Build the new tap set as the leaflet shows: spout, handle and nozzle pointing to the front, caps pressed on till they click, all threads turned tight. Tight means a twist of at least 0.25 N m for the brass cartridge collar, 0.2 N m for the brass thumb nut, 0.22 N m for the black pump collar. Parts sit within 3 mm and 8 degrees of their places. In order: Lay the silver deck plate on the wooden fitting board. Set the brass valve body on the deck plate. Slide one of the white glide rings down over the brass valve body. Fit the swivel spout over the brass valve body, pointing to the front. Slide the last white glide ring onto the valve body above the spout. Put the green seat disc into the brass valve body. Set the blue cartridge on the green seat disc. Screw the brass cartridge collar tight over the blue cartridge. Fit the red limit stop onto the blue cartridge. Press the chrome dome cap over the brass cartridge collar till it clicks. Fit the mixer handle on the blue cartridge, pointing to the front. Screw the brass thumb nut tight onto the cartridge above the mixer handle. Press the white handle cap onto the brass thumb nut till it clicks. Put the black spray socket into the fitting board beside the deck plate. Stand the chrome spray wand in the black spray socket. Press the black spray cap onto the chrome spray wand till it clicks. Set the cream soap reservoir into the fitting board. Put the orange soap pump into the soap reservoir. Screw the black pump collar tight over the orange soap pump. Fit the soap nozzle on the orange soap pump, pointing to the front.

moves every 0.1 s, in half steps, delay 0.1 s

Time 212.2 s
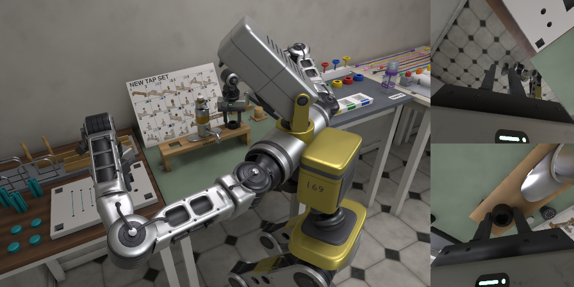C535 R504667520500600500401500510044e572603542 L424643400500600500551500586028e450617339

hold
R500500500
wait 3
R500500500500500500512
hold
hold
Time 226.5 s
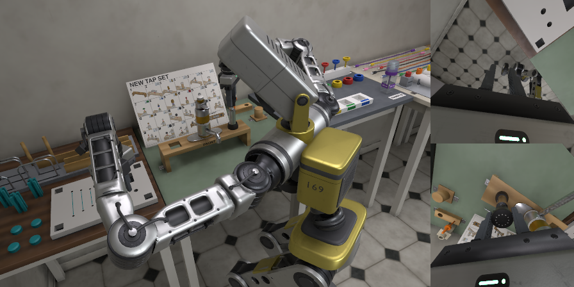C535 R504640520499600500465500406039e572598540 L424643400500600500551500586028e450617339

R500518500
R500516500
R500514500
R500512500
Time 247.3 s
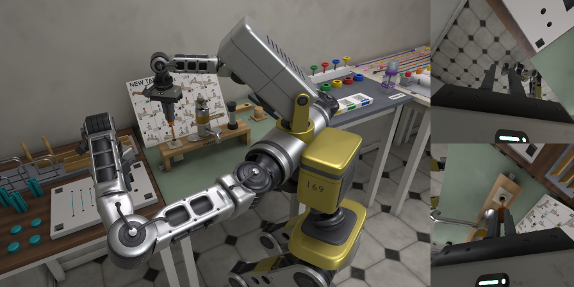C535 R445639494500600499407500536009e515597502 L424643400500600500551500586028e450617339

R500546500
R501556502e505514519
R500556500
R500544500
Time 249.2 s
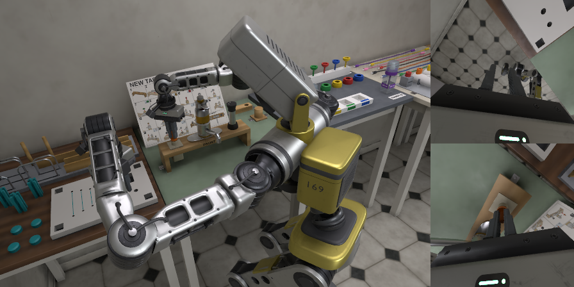C535 R445658493502600498407502536009e515605506 L424643400500600500551500586028e450617339

R500502500
hold
hold
R500502500500500500511
hold
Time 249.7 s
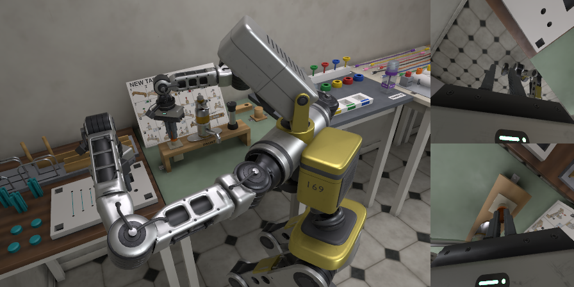C535 R445658493502600498407503536011e515605506 L424643400500600500551500586028e450617339

hold
hold
R500486500
R500464500
R504442499
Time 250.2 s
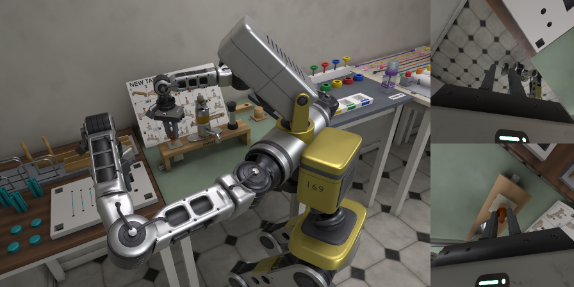C535 R445658493502600498407503536020e515605506 L424643400500600500551500586028e450617339

R512426499
R526412503501500502500
R544400511
R557394513502500501500
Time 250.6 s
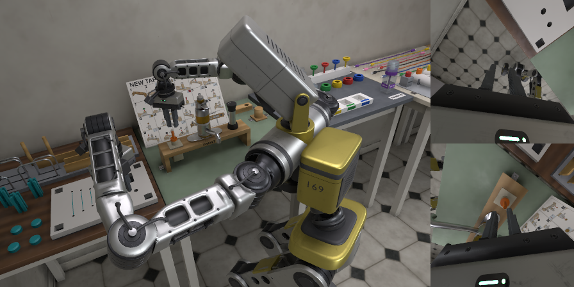C535 R447643494502600498407502536020e517598505 L424643399500600500551500586028e450617339

R560394515502500501500
R554404515
R545424513501500502500
R531454506
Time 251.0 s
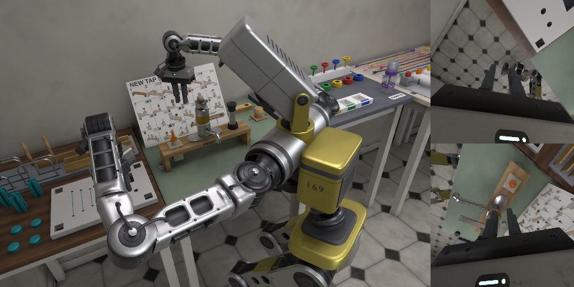C535 R459620497500600500407500536020e527586510 L424643399500600500551500586028e450617339

R515482502
R504500501
hold
hold
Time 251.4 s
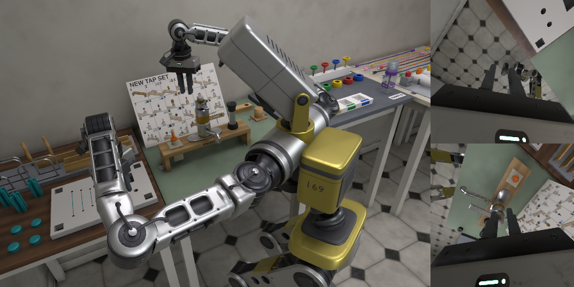C535 R464615498499600500407499536020e531583511 L424643399500600500551500586028e450617339

hold
B500500497
B500500489
B500500477
L501500502 B500500464
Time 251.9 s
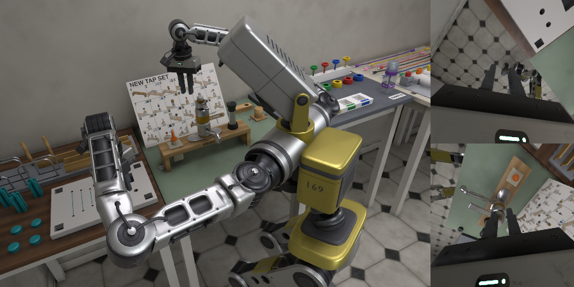C535 R465615499499600500407499537020e532583511 L423643401500600500552500585028e449617340

R501500502 B500500452
L501500502 B501500442
R502500501 L501500502 B501500435
B500500429
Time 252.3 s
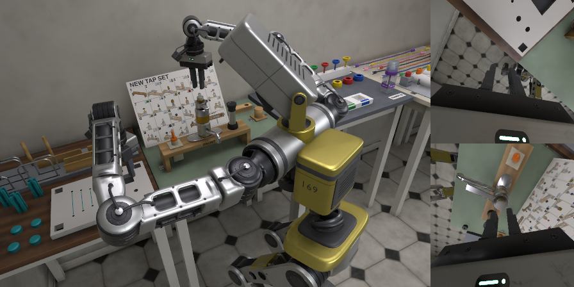C535 R476615510499600500413499549020e545583514 L422643419500600500563500577028e439617355

L501500502 B500500425
R500500500 B500500422
B501500422
B501500425
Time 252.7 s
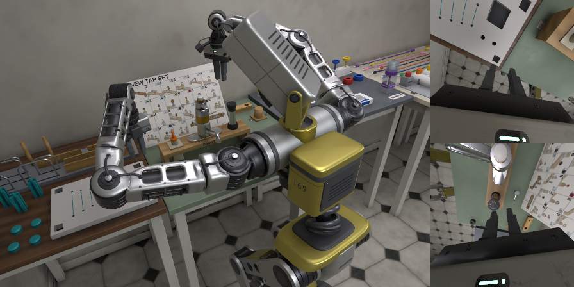C535 R498615525499600500426499567020e566583513 L425643448500600500579500562028e427617382

B500500430
B500500437
B500500445
L499500498 B500500454
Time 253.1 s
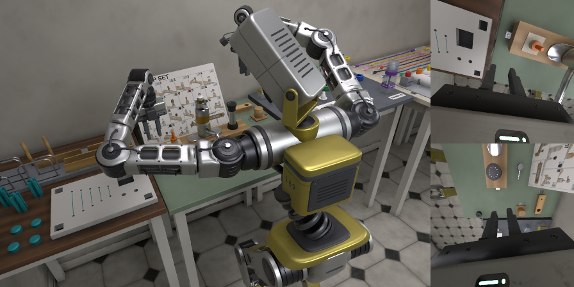C535 R522615534499600500442499581020e585583509 L434643475500600500590500544028e422617410

B500500465
B501500478
R498500499 L498500499 B501500491
hold
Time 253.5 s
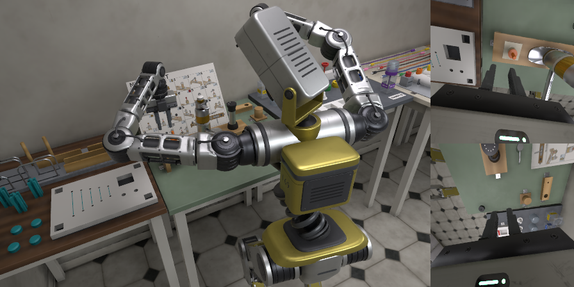C535 R534615537499600500451499587020e595583505 L441643487500600500594500533028e422617424

hold
hold
L500500500
hold
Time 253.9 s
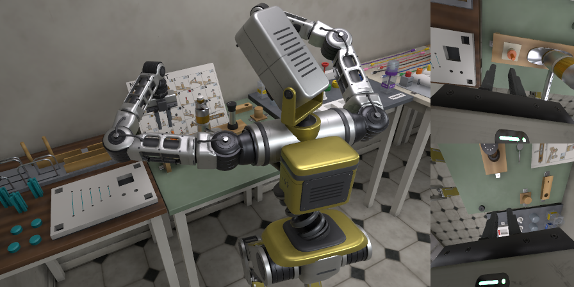C535 R534615537499600500451499587020e595583505 L441643487500600500594500533028e422617424

hold
R522502498 L515480508
R548504495 L532458518
R579510495 L555436529e514452550
R597518492 L574428536500498500503e524430558
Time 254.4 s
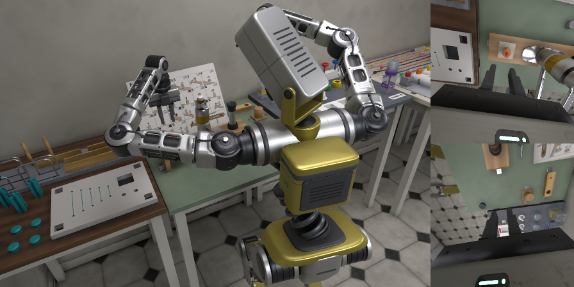C535 R541616537499600501451499587020e600583505 L445637490500600500594500533028e422615428

R609524491 L588426541500490500500e533420560
R611526491 L594432541500480500503e544410555
R611528491 L598438540500470500500e554404548
R611528491 L602444539500466500503e561416548
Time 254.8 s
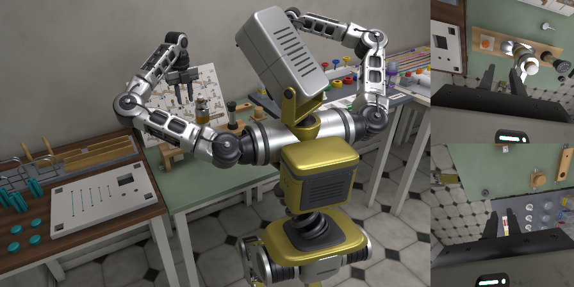C535 R564621535499600501451499587020e624586504 L464622498500600500590500543032e429598440

R609528491 L606454540500464500500e565434555
R609530489 L610462539500464500503e569446556
R609530489 L613472536502464499500e574452552
R609532489 L617480533502464499500e578458550
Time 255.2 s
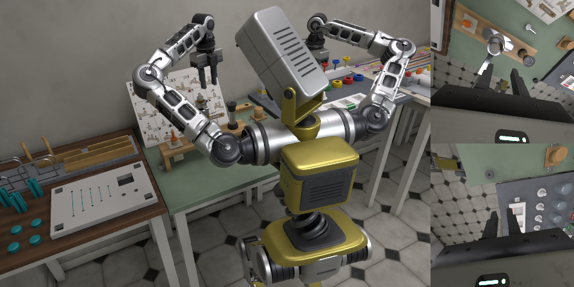C535 R588627533499600501451499587020e645593498 L487612507500600499576501565038e444583452

R607534488 L616492531500462500500e581464548
R607536488 L618502530499462498505e583472546
R605538488 L617514526501464498500e584480544
R597538490 L616524525502464499503e585486539
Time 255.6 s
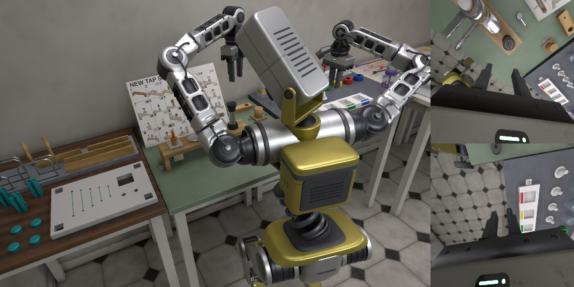C535 R611635530499600501451499587020e661603487 L512611513500600500555500583043e461574462

R577534492 L613538521500464500500e585492537
R554528494 L610548516500464500503e582500536
R528518497499500498500 L605560511500464500500e577508531
R510512499 L600570508501464498500e574512528
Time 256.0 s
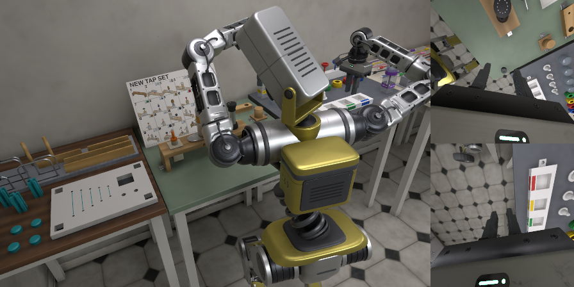C535 R626641528499600500451499587020e670612478 L537619517499600500531501595049e480573471

L591580507501464498500e567518527
L583588502500464500500e565522526
L577594500500464500500e561528525
L568600498502464499500e550542530
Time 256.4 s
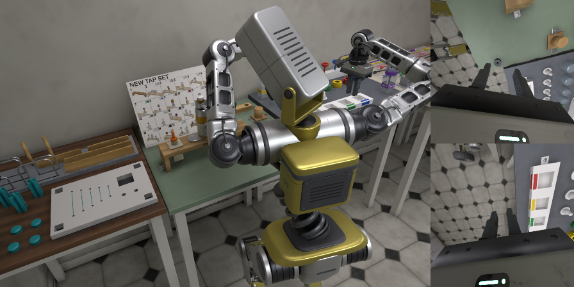C535 R626642528500600500451500587020e670613477 L556637518499600499505501600049e495576477

L559606495501464498500e542550532
L551610490499464498500e536558534
L542612489500464500500e533558530
L534610489502464499500e527562530
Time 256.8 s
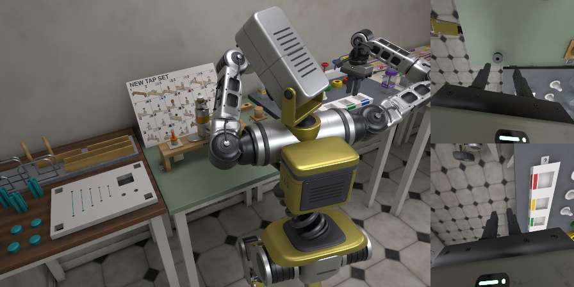C535 R626642528500600500451500587020e670613477 L568660517500600499478501598049e505587483

L521594492502470499500e515558525
L511572495500478500500e506554521
L505544497500488500500
L502520499
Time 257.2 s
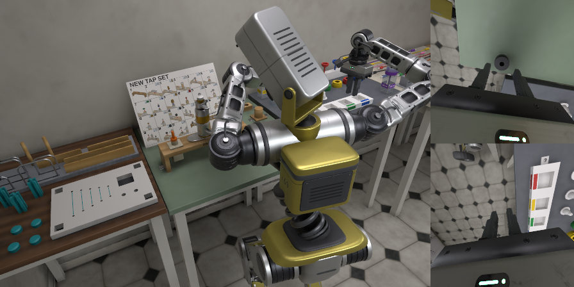C535 R626642528500600500451500587020e670613477 L573679515500600500459500591049e510599489

L498506501
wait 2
L500500500
L500502500
L500514500e493516506
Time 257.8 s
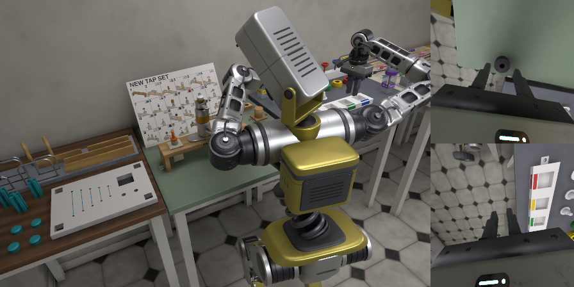C535 R626642528500600500451500587020e670613477 L572680515500600500459500591049e510601489

L499528498e490530511
L499532498499498498500
L500528500
L500522500
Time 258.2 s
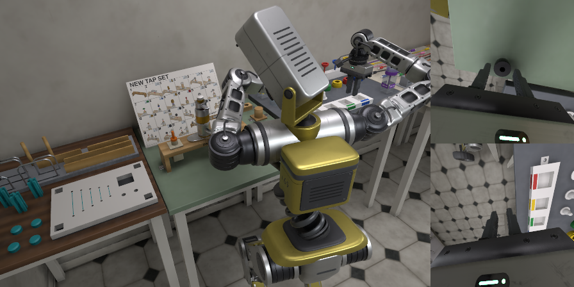C535 R626642529500600500451500587020e670613477 L572685515500600500458500591049e509606491

L500516500e499516504
Le497512503
hold
L500500500
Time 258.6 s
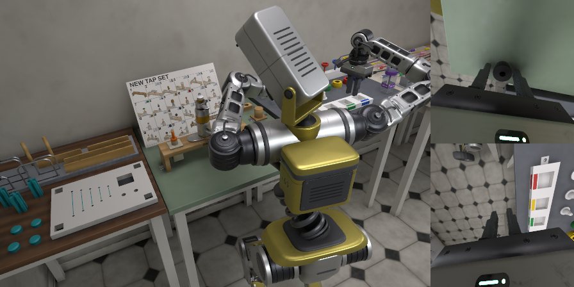C535 R626643528500600500451500587020e670613477 L572689515500600500458500591049e508609492

hold
L500500500500500500481
hold
hold
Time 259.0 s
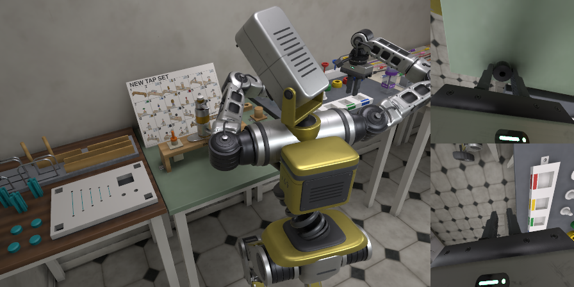C535 R626642528500600500451500587020e670613477 L572689515500600500458500591037e508609492

L500500500
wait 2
L487482506500496500500
L468464511500488500500
L440452522500474500500
L415446531500462500500
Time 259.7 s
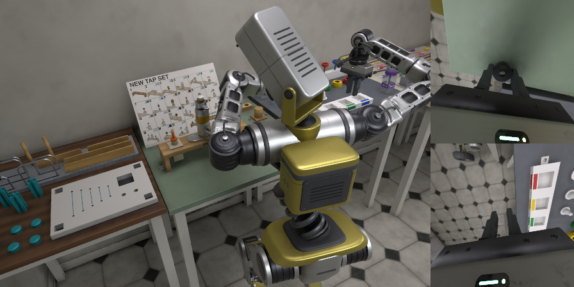C535 R626642528500600500451500587020e670613477 L569685516501600500455500589037e505606492

L400442537500456500500e420456486
L398444538500456500500e423460482
L396446536498454501500e426466479
L393448535499454502500e429472476
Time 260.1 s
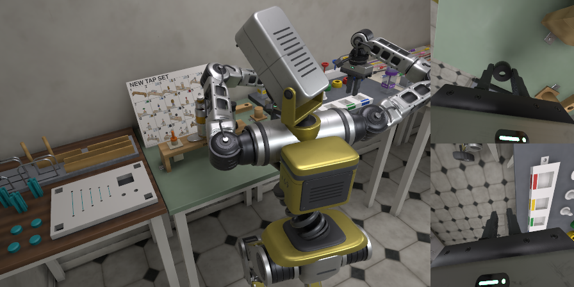C535 R626642528500600500451500587020e670613477 L550673523501600501430500571037e489598489

L393448533501454502500e433474473
L392450531500456500500e436478470
L389452528500456500500e439480467
L388452524500454500500e443482466
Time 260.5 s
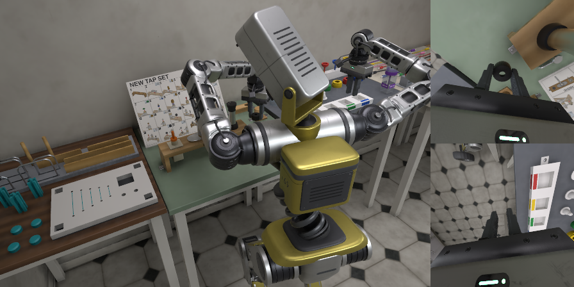C535 R626642528500600500451500587020e670613477 L527662530501600500410500544037e473592483

L388454516500454500500e444482463
L386456508501456502500e446486461
L384460498499456502500e447488456
L383462488498454501500e445488451
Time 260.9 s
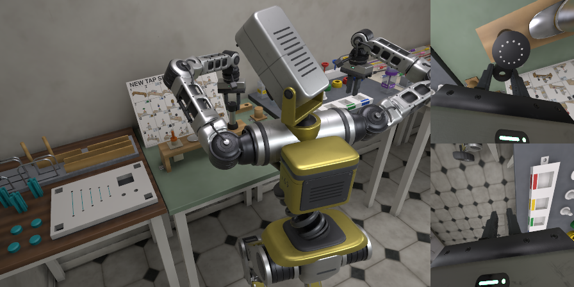C535 R626642528500600500451500587020e670613477 L502652534500600501401500512037e461589475

L386468475500454500500e443490443
L388474462500456500500e442494437
L393480448501456502500e434510431
L398484436501454502500e430518424
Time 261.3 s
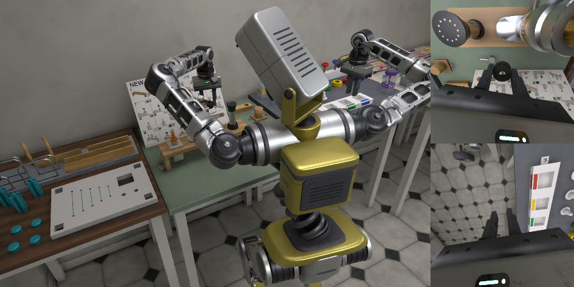C535 R626643528500600500451500587020e670613477 L478645529500600500402501478037e448587463

L406492422498454501500
L416498413498456501500e436536409
L424506404498464501500
L433510404498474501500
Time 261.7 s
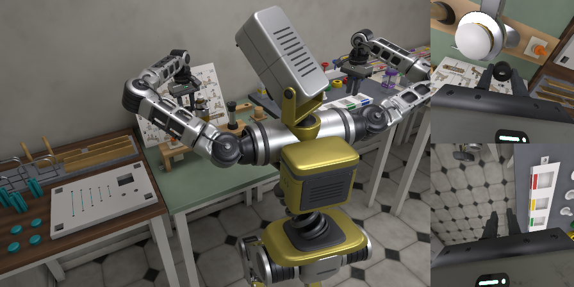C535 R626642528500600500451500587020e670613477 L457643513500600501415500447037e434592445

L450512416500486500500
L466514437
L482514463498500501500
L494512485
